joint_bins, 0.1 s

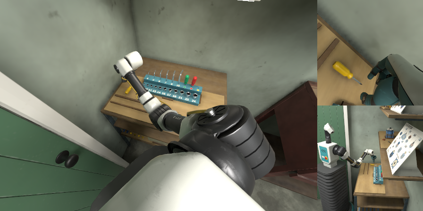R joints 33 9 84 7 -80 -30, 601 -315 120, 6 -32 -94, 92 37 -7, 19, tips 15 23 124, 15 70 125, 7 44 74, -10 40 66, -22 39 59. Torso joints 447. Base. Head -43 55. Camera 45 -52 658, 42 -38 -82, -68 -74 0

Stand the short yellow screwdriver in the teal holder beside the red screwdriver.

126 119 122 112 141 121 49 128 128 128 128 128 128 128 128 128 128 128 128 128 128 128 128 128 128 128 128 128
